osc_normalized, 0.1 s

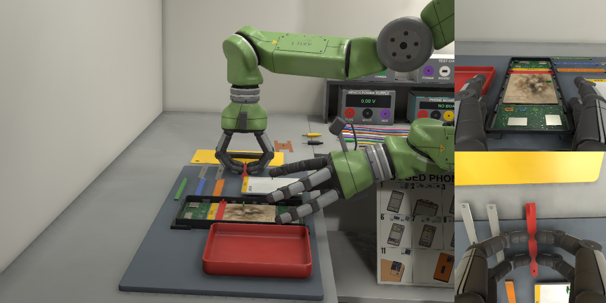R 496 -318 6, 0 0 -100, -100 0 0, 5, tips 19 -8 130, 18 14 130, -18 15 130, -18 -6 130. L 422 -36 52, 94 0 -35, 0 -100 -1, 126, tips 18 74 147, 18 -74 147, -18 -74 147, -18 74 146. Base. Camera 428 1026 379, 7 -97 -24, -100 -8 1

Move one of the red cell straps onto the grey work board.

[-0.001, -0.002, -0.015, 0.000, 0.000, 0.000, 1.00, 0.000, 0.000, 0.000, 0.000, 0.000, 0.000, 0.000, 0.000, 0.000, 0.000, 0.000, 0.000, -0.001, 0.002, 0.000, 0.000, 0.000, 0.000, -1.00, 0.000, 0.000, 0.000, 0.000, 0.000, 0.000, 0.000, 0.000, 0.000, 0.000, 0.000, 0.000, 0.000, 0.000, 0.000]
